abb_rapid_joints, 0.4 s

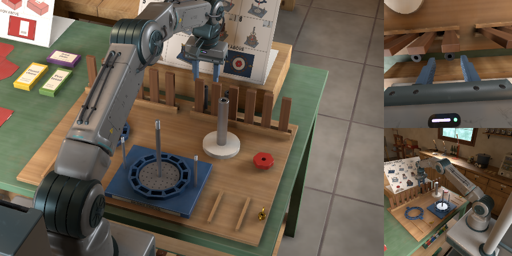R joints -2 61 -14 52 13 68 -11, 747 -50 129, 0 -1 -100, -2 100 -1, 47. Torso joints 545. Base. Camera -614 -482 1186, 71 25 -66, 33 -94 1
MoveAbsJ [-1.8,61.0,-14.1,51.8,12.8,68.3,-11.0], vmax, fine, tool0;
g_MoveTo 47.2;
Set_torso [544.6];
Set_base [0.0,0.0,0.0];

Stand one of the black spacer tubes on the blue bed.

MoveAbsJ [-1.8,61.4,-14.1,51.4,13.0,68.4,-10.0], vmax, fine, tool0;
g_MoveTo 45.5;
